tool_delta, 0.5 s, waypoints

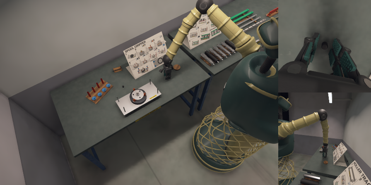R 116 1416 1112, 0 100 1, -22 -1 97, 36. Base. Camera 2289, -9 83 55, 99 11 0

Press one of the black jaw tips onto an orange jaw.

R500500502500500500464 B500500500
